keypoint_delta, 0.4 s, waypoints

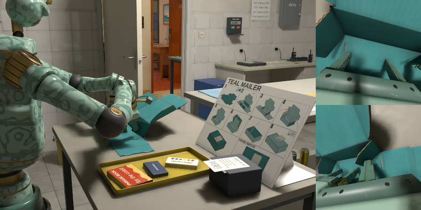R -99 431 1315, 14 88 45, 36 38 -85, 0. L -170 463 1421, 10 99 4, 39 0 -92, 95. Base. Camera 478, 0 25 97, 100 0 0

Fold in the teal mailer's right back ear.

R502500502500500500500500500 L501507499500501498496499506 B500500500
